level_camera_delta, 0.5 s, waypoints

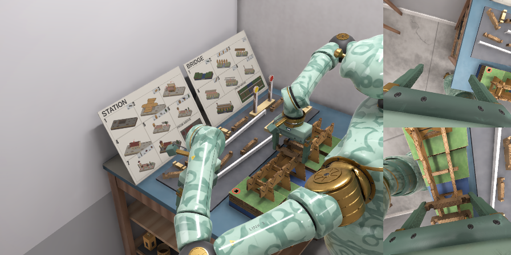R 269 905 1089, 0 100 0, -73 0 69, 98. L -32 833 834, -15 98 13, 66 0 75, 110. Base. Camera 1037, -3 59 81, 100 5 0

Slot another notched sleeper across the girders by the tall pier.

R502505500500500500495 L500500500 B500500500
